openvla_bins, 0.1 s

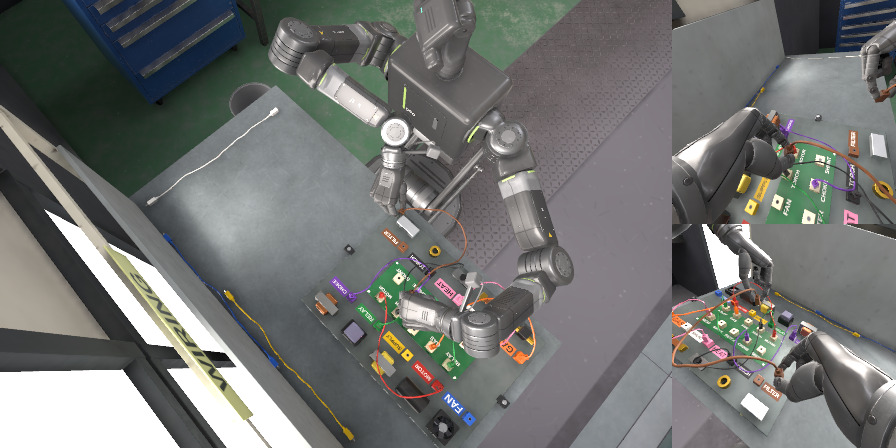R 168 -35 1047, 36 50 78, -53 80 -27, 1, tips 15 35 124, 17 58 125, 6 45 63, -10 43 56, -22 41 51. L 182 172 973, 1 -8 100, 99 12 -1, 2, tips 15 -34 124, 16 -56 125, 7 -45 63, -10 -43 56, -22 -42 51. Base. Camera 1169, -1 -33 -94

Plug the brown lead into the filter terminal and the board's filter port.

133 141 136 123 133 112 0 128 128 128 128 128 128 128 128 128 128 128 128 128 128 128 144 136 137 139 127 125 0 128 128 128 128 128 128 128 128 128 128 128 128 128 128 128 128 128 128
